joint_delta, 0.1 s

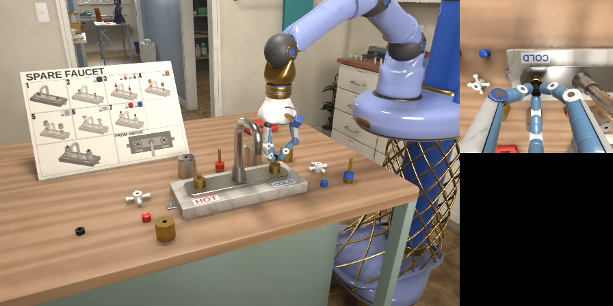R joints -23 59 -11 57 10 64 44, 644 189 928, 1 0 -100, 86 -51 1, 13, tips 0 -15 146, 12 7 147, -13 7 147. Torso joints 580. Base. Camera 1046 881 1290, -34 -84 -41, -93 38 -1

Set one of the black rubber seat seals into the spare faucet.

R500502500505500494500487t500503499i496497498m504498498 B500500500
